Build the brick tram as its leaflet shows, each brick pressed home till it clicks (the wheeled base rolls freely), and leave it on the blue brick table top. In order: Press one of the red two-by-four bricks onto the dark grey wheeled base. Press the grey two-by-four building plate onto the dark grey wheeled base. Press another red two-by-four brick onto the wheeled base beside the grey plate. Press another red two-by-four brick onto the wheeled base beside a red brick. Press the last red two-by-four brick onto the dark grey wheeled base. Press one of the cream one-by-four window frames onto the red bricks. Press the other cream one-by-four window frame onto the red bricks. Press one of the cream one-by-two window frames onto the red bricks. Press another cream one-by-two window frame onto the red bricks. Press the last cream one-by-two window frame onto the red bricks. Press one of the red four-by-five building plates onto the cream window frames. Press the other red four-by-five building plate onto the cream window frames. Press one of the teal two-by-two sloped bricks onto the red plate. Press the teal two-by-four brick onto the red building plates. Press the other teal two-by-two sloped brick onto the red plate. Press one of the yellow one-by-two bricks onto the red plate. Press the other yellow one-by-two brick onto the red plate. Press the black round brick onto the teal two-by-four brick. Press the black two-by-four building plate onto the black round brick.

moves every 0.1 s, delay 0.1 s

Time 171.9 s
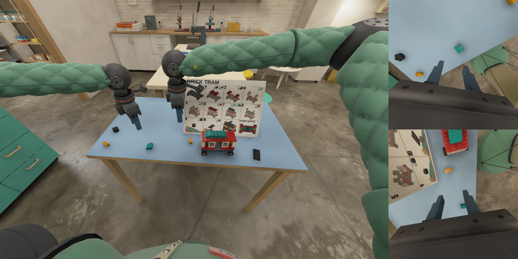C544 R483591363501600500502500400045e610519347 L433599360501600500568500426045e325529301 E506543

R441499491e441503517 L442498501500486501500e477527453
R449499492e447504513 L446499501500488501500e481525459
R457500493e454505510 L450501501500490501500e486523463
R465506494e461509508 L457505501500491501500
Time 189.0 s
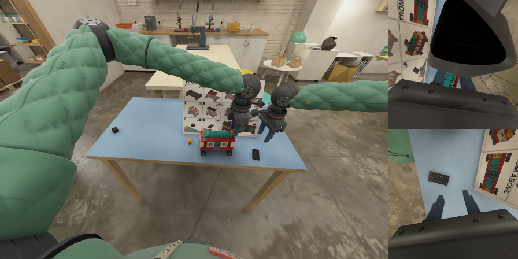C544 R584616357500600500482500598045e680525284 L546606356500600500500500400030e424519368 E506543

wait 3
L500500500
L500502501
L500503500
L499503500
L499503499
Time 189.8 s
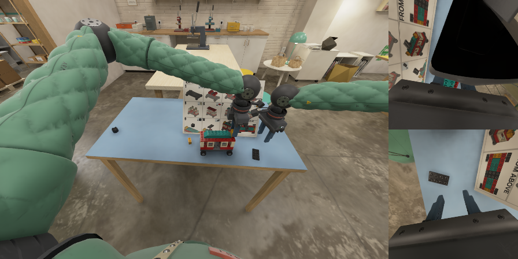C544 R584616357500600500482500598045e680525284 L546607356500600500500500400030e425520368 E506543

L499502499
hold
hold
hold
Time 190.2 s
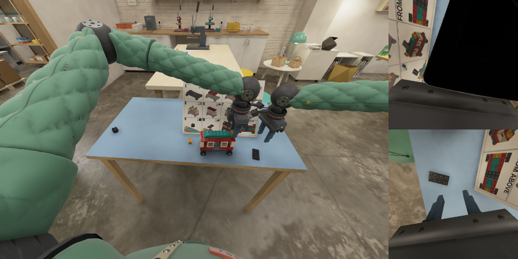C544 R584616357500600500482500598045e680525284 L546608356500600500500500400030e425521368 E506543

L499501499
L499503499
L499504499
L499505499
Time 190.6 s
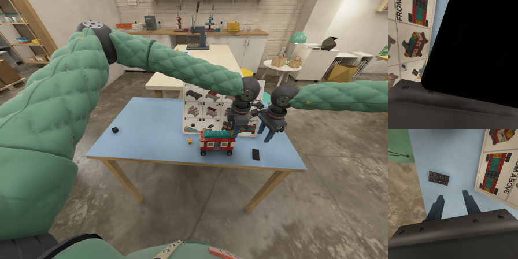C544 R584616357500600500482500598045e680525284 L546609356500600500500500400030e425521368 E506543

hold
hold
hold
L498501499
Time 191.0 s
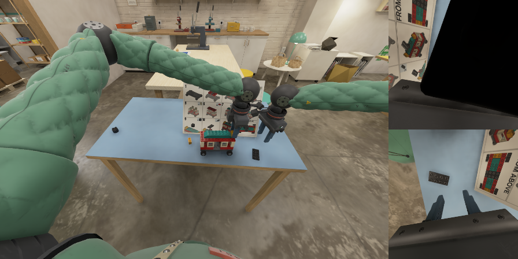C544 R584616357500600500482500598045e680525284 L547609356500600500500500400030e425521369 E506543

L498499499500501500510
hold
hold
hold
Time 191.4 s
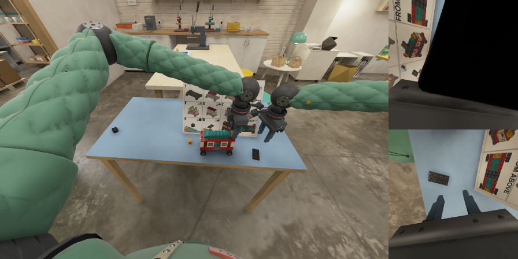C544 R584616357500600500482500598045e680525284 L546609356500600500500500400040e425521368 E506543

R499496499 L499497499
R499490499 L499492499
R498483500 L498486499
R494475500500498500500 L492484500500499500500
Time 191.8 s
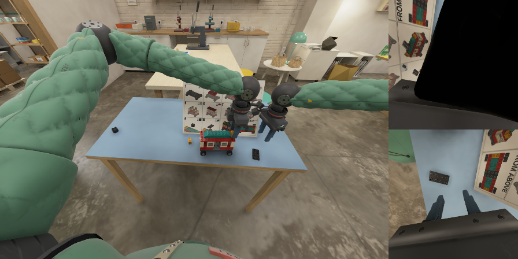C544 R584614357500600500482500598045e680524283 L546607356500600500500500400040e425521368 E506543

R489470500500494500500e494488505 L483487502500499500505e485496498
R482469501500487500500e491486510 L466491506500498500500e469497495
R476470502500480500500e488486516 L450493509500497500500e453500491
R471477502500475500500e485488522 L441496511500495500500e444504487
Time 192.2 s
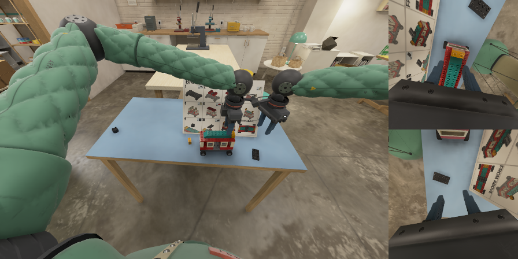C544 R578602358499600500469500595045e678519284 L536603358500600500502500400045e416518366 E506543

R468481503500472500500 L439498512500494500500e442506485
R465487503500469500500 L439499512500494500500e444507482
R463490503500465500500 L438498512500494500500e442506478
R462494503501463500500 L438498511500493500500e443507475
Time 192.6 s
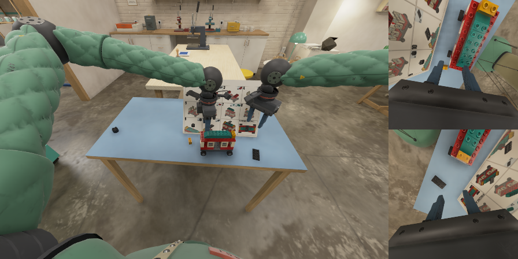C544 R566596359500600500433500574045e672514293 L512603363500600500510500400045e392519359 E506543

R462497503501462500500 L438499511500493500500e446509473
R464499503500462500500 L440499511500493501500e449511472
R464498503500462500500 L439499511500493501500e450511469
R465499502500462500500 L439499511500492500500e451511466
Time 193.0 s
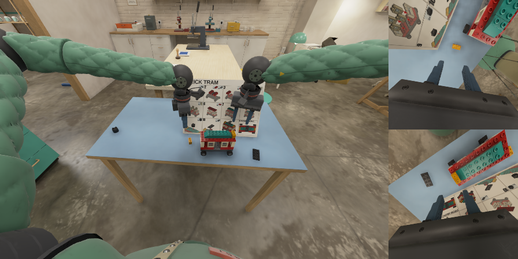C544 R551594361500600500404500526045e662511306 L486602368500600500520500402045e368521347 E506543

R465498503500462500500 L439499511500492500500
R466499503500461500500 L438499511500492501500
R466499503500461501500 L439499511500492501500e461514464
R467499503500462501500 L442499511500492500500e465512464
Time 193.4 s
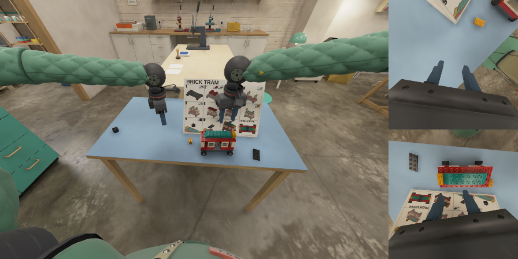C544 R536595363501600500404501471045e652512318 L461603373500600500531500405045e347526330 E506543

R467499503501462500500 L441498512500492500500e467513463
R467499503501463500500 L441499511500492501500e471515465
R466500502500463501500 L442498511500492501500e474514466
R466503503500463501500 L441498511500493501500e477514467
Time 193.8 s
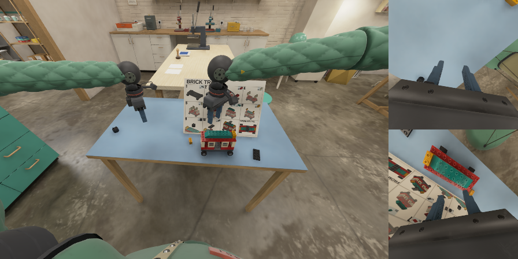C544 R522595364500600500435500424045e642514328 L435603378501600500542499409045e331532312 E506543

R467505503500466500500 L442498511501493501500e480514469
R468510502500468500500 L443500510500494501500e482514471
R471512502501471501500 L448501510500494500500e487513477
R474518502500473501500 L452503509500495500500e489511479
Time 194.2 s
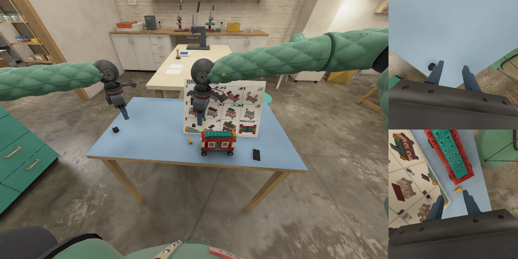C544 R508598366500600500479500402045e630517337 L411603383501600500551499414045e322538297 E506543

R478521502500476500500 L459506508501496501500e492508484
R482528501500479500500 L464510507501497501500
R486531501501483500500 L470514505500497501500
R491533500501490500500 L476519504
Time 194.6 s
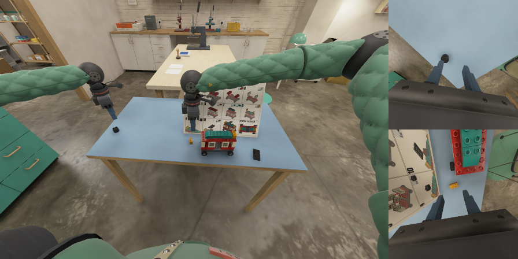C544 R499609367500600500512500401045e621524344 L394607387501600500556500417045e317542287 E506543

R495530500e489519509 L482521503500498500500
R498522499500500501500e492514506 L488524501
R499513499 L492525500
R500505498 L496519500
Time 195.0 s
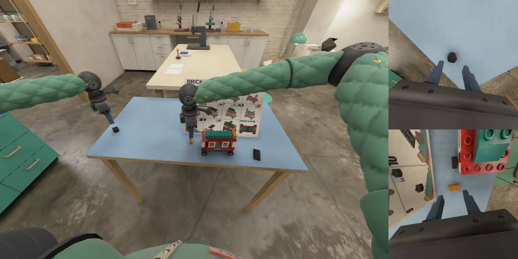C544 R497620367500600500518500402045e617531347 L386617388501600499558499418045e316546284 E506543

L499513500
L501505499
L501500499
hold
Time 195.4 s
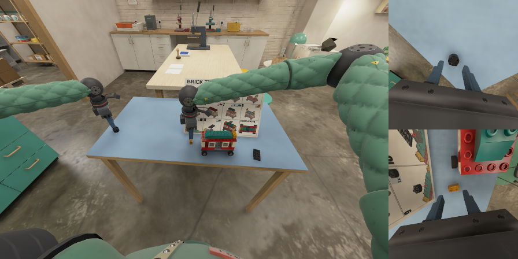C544 R496621367500600500518500402045e617532348 L386623388501600500558499418045e316547284 E506543

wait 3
R502499499 L502498499
R503499499 L503498498
hold
hold
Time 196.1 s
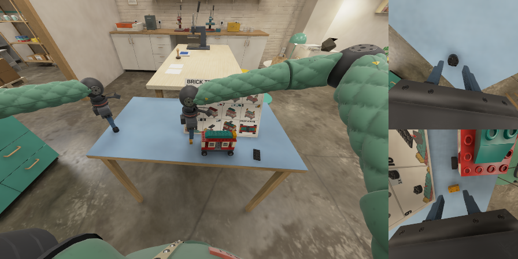C544 R497621367500600500518500402045e617532347 L386623388501600500558499418045e316547285 E506543

hold
R501505499500500500493
R501513499
R502521498
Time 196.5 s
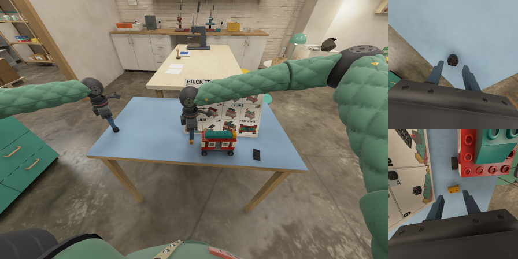C544 R497623367500600500518500402045e617533348 L386623388501600500558499418045e316547285 E506543

R502524498500499500500
R501519499
R501512499
R501504499
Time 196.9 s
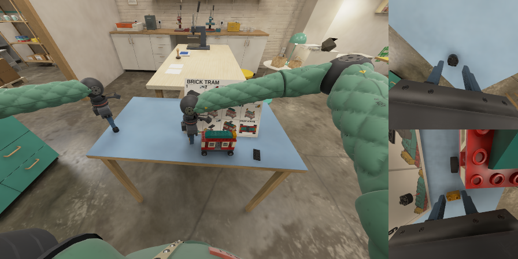C544 R497632367500600500518500402038e617538349 L386623388501600500558499418045e316547284 E506543

hold
hold
R501498499500500500482
hold
hold
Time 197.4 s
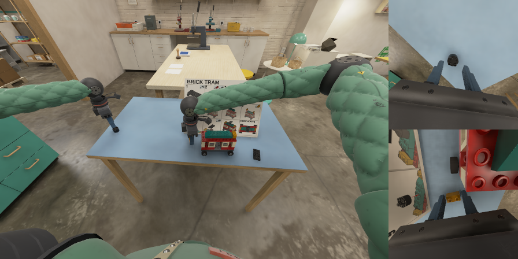C544 R497633367500600500518500402038e617539349 L386623388501600500558499418045e316547285 E506543

hold
hold
hold
R500491499
R500481499e497490500
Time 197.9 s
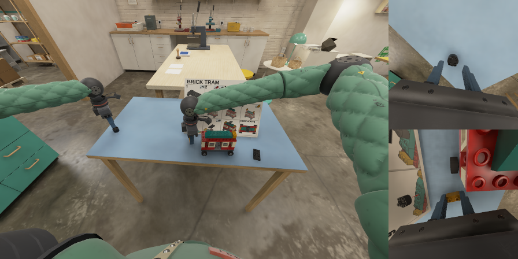C544 R497633367500600500518500402030e617539349 L386623388501600500558499418045e316547285 E506543

R501464499501501500500
R503451498
R505446495500504500500
R508451493499507500500
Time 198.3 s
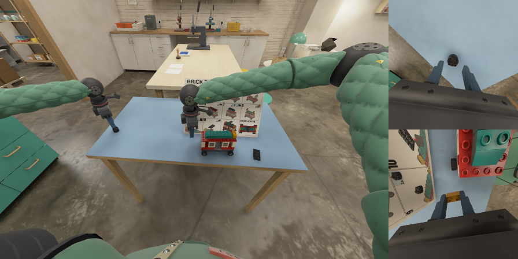C544 R498617366500600501517501401030e618531347 L386623388501600500558499418045e316547284 E506543

R512460491500508500500e508480491
R515471489500507500500e512483490
R520483485500506500500
R525492482499506500500
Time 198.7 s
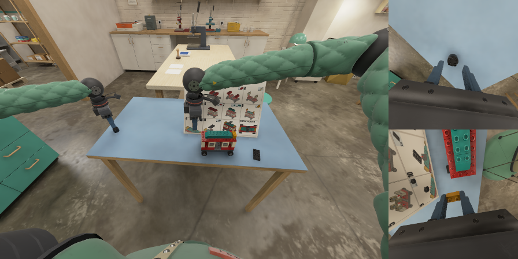C544 R503603363500600501506501400030e624521342 L386623388501600500558499418045e316547285 E506543

R524501482499505500500
R521506485500503500500
R512509491
R504509496
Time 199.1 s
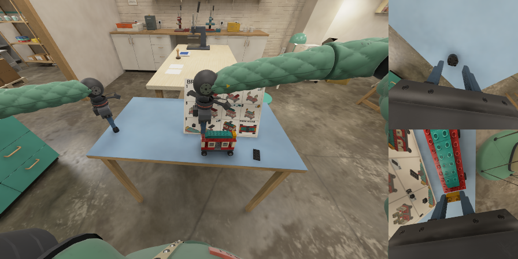C544 R512604357500600500500500400030e633521337 L386623389501600500558499418045e315547285 E506543

R500506499
hold
hold
R502498498
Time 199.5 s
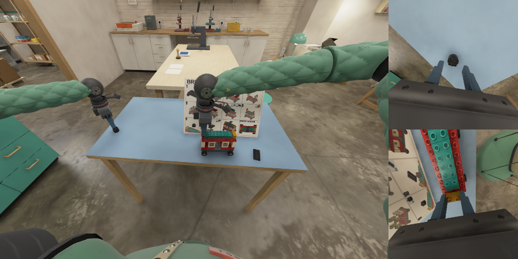C544 R512606356500600500501500400030e634523337 L386623388501600500558499418045e316547285 E506543

L501497499
hold
hold
hold
hold
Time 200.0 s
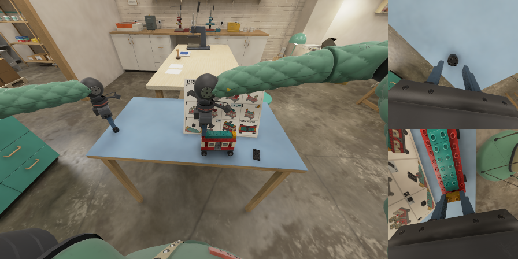C544 R512606356500600500501500400030e634523336 L386623389501600500558499418045e316547285 E506543

hold
R501501498
R501503498
R502504498500499500500
R502503499
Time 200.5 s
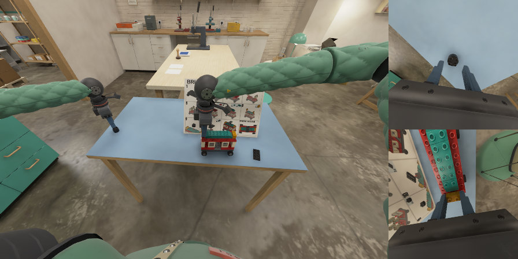C544 R512607356500600500501500400030e634524337 L386623389501600500558499418045e316547285 E506543

R501502499
R500502499
hold
hold
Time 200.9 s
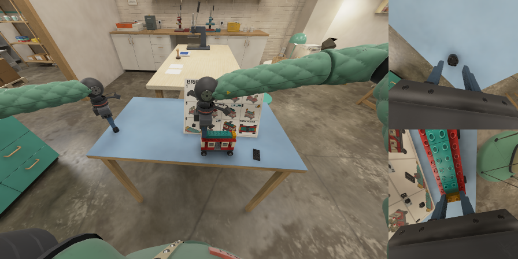C544 R512608356500600500501500400030e634524337 L386623389501600500558499418045e316547285 E506543

hold
hold
R501501499
R501503499
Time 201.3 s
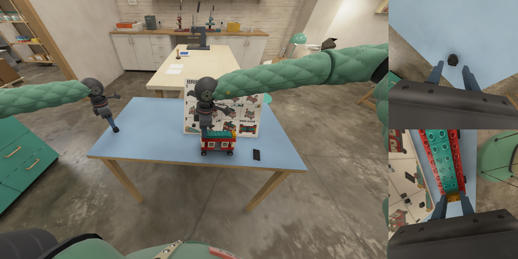C544 R512608356500600500501500400030e634525337 L386623389501600500558499418045e316547285 E506543

R501504499
R501505499e496502503
hold
hold
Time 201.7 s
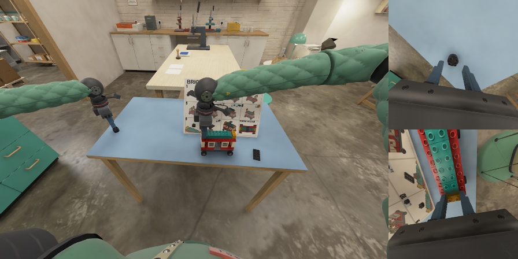C544 R512609356500600500501500400030e634524337 L386623389501600500558499418045e316547285 E506543

hold
hold
R501501499 L501505499
R501499499 L500512499
